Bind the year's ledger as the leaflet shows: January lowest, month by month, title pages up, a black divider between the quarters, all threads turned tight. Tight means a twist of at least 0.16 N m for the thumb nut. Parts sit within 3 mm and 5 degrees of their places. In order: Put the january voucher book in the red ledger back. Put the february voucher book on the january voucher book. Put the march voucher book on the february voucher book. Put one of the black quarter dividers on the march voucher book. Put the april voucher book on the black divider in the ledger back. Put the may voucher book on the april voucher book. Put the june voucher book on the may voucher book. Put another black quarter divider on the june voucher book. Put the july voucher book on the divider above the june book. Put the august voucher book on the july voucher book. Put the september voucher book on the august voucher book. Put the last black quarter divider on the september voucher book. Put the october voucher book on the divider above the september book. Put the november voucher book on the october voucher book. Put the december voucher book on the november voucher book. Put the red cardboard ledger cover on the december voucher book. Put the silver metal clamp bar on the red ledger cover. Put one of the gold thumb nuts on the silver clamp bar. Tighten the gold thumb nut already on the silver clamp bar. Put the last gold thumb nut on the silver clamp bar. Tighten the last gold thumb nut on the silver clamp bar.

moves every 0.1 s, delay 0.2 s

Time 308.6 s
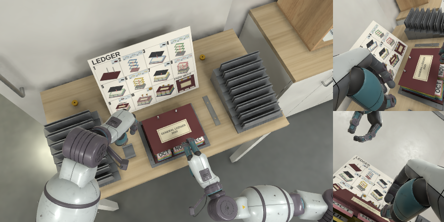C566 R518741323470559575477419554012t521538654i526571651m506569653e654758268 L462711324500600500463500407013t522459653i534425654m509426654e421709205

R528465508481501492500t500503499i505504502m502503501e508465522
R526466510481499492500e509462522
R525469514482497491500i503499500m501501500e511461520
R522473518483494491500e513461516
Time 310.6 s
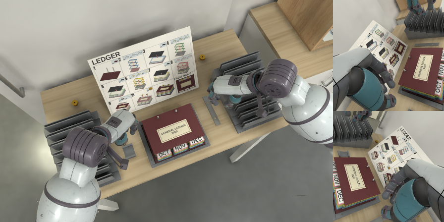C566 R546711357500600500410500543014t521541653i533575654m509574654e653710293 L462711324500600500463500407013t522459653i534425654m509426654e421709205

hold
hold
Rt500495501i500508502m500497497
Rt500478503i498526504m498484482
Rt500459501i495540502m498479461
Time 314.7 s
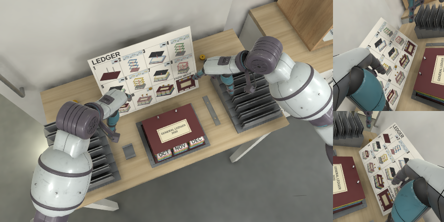C566 R539715374501600500409501541078t522492653i521627654m509554593e647711310 L455711341500600500463500407079t522512652i522379655m508445593e414709223

R503524500500494500500t500509500i500490500 Lt500489501i500510500
R503523500500494500500t500509500i500490500 Lt500493499i500510500
R503523500500494500500t500509499i500490500 Lt500496498i500511500
R503523500500494500500t500510494i500489497 Lt500494499i500511500
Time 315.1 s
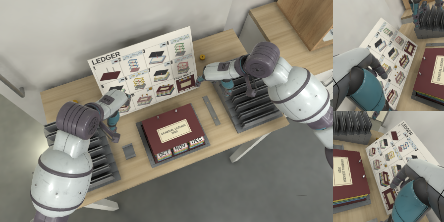C566 R541724374501600500406500533058t522506654i521613655m509554593e648716308 L455711341500600500463500407059t522498654i522393655m508445593e414709223

R503523500499494500500t501511487i500490493 Lt500492500i500511500
R502523500499494500500t502510483i501491488 Lt499490500i500511500
R502523500500494500500i503492485 Lt500489500i500505500
R503524500500495500500t501504491i503491487 Lt500488500i500505500
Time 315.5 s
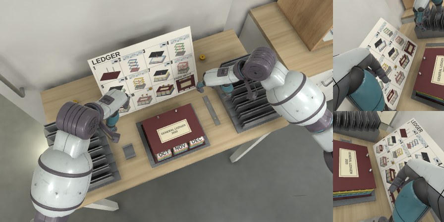C566 R542733374500600500403501524036t523520642i522599648m509554593e649720306 L455711341500600500463500407044t522490653i522407655m508445593e414709223

R503523500500495500500t500504496i501496492 Lt500489500i500503500
R503522500500494500500t500502499i500500499e503507496 Lt500489500
R502523499500494500500t500506499i500497499m500500498e503506497 Lt500498500i500505500
R503523500500494500500t500498500i500498500m499500500 Lt501488498i502516497m500500497
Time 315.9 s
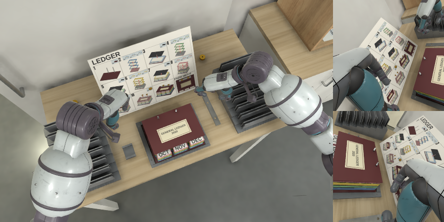C566 R543742374501600500402501518027t524525633i525591635m509554593e649723305 L455711341500600500463500407030t521478653i522411655m508445593e414709223

R503523500500494501500t500501499 Lt500499500i500501500m501500500
R503523500500494501500t500499500m500500501 Li500497500m500500501
R503523500500495500500t500501500 Lt500502501i499491501
R503523500500495500500
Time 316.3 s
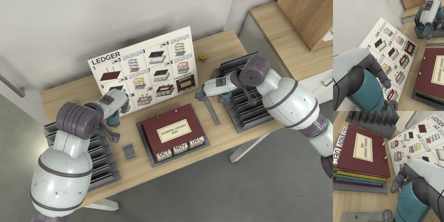C566 R544752374500600500400500508025t524526633i525589635m508554593e650728303 L455711341500600500463500407021t522472653i523416654m509445592e414709223

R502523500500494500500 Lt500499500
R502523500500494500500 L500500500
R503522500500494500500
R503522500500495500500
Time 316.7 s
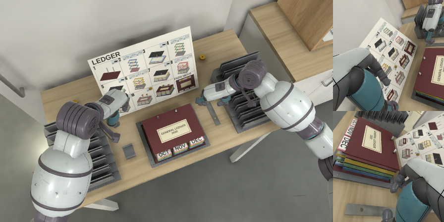C566 R545762374500600500400500500025t524527633i525590635m509554593e649731302 L455711341500600500463500407023t522472653i523412654m508445593e414709223

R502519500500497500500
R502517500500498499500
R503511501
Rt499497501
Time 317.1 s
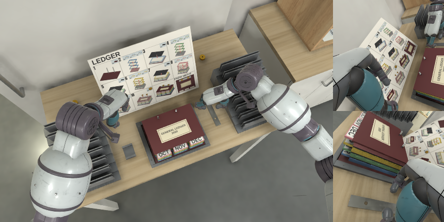C566 R545770374501600500400501495022t525529633i525590635m509554593e648734301 L455711341500600500463500407023t522472653i523412654m508445593e414709223

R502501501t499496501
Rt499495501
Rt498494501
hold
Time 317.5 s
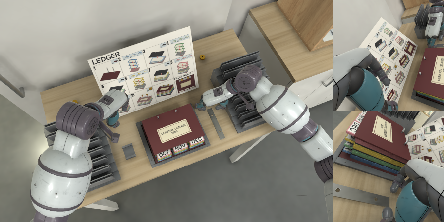C566 R545770374501600500400501494022t525529633i525590635m509554593e648734301 L455711341500600500463500407023t522472653i523412654m508445593e414709223

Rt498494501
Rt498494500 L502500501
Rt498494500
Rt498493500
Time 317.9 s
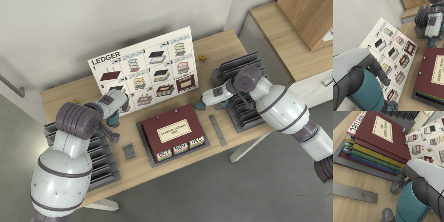C566 R545771374501600500400501494023t525528633i525590635m509554593e648734301 L455711341500600500463500407023t522472653i523412654m508445593e414709223

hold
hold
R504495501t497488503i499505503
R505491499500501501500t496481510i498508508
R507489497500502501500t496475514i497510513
